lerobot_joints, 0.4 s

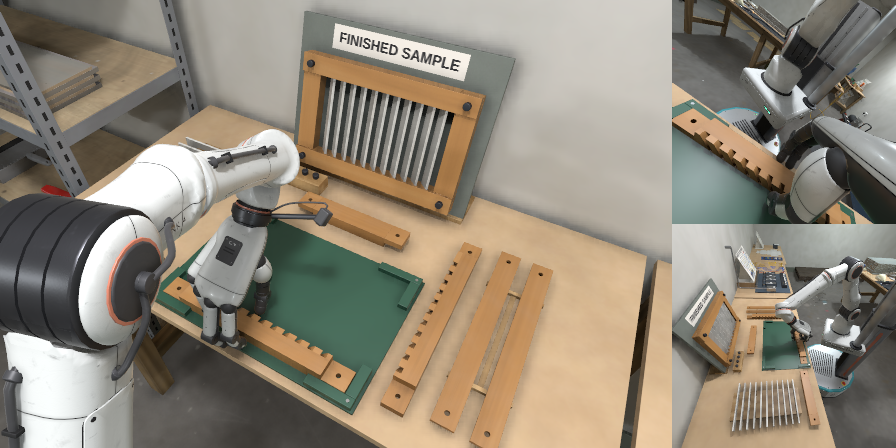R joints -43 24 97 -28 116 157, 354 299 37, 0 0 -100, -91 -42 0, 51, tips 21 30 176, 34 102 178, 9 102 177, -14 57 94, -31 55 85. Torso joints 403. Base. Camera 230 -158 736, 40 58 -71, 82 -57 0
{"j1.pos": -42.6, "j2.pos": 24.2, "j3.pos": 97.3, "j4.pos": -27.9, "j5.pos": 115.5, "j6.pos": 156.6, "grip.pos": 37, "thumb_x.pos": 21.1, "thumb_y.pos": 30.3, "thumb_z.pos": 176.4, "index_x.pos": 33.5, "index_y.pos": 102.3, "index_z.pos": 177.6, "middle_x.pos": 9.0, "middle_y.pos": 102.2, "middle_z.pos": 177.5, "ring_x.pos": -14.0, "ring_y.pos": 56.8, "ring_z.pos": 93.8, "little_x.pos": -30.5, "little_y.pos": 55.0, "little_z.pos": 84.5, "t1.pos": 402.6, "forward.pos": 0.0, "left.pos": 0.0, "turn_left.pos": 0.0}

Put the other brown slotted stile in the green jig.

{"j1.pos": -41.9, "j2.pos": 23.5, "j3.pos": 94.2, "j4.pos": -34.6, "j5.pos": 122.3, "j6.pos": 149.0, "grip.pos": 37, "thumb_x.pos": 21.3, "thumb_y.pos": 30.1, "thumb_z.pos": 176.4, "index_x.pos": 33.5, "index_y.pos": 102.4, "index_z.pos": 177.6, "middle_x.pos": 8.9, "middle_y.pos": 101.5, "middle_z.pos": 177.4, "ring_x.pos": -14.0, "ring_y.pos": 57.0, "ring_z.pos": 93.5, "little_x.pos": -30.2, "little_y.pos": 55.0, "little_z.pos": 84.5, "t1.pos": 402.6, "forward.pos": 0.0, "left.pos": 0.0, "turn_left.pos": 0.0}
